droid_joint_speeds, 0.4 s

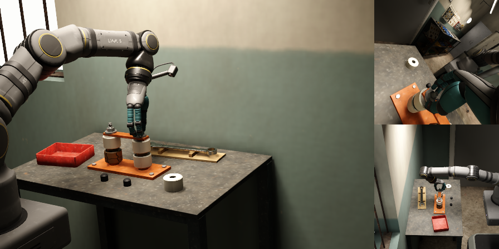R joints -15 59 -36 49 14 112 151, 505 -43 906, 0 0 -100, -96 -27 0, 27, tips 13 19 104, 20 59 105, 6 59 105. Torso joints 493. Base. Camera -610 -860 1319, 82 50 -28, 51 -86 -6

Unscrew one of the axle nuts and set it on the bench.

[0.00, 0.00, 0.00, 0.00, 0.00, 0.00, 0.00, 0.84, -0.001, 0.023, 0.000, 0.000, -0.025, 0.000, 0.000, -0.025, 0.000, 0.000, 0.000, 0.000, 0.000]
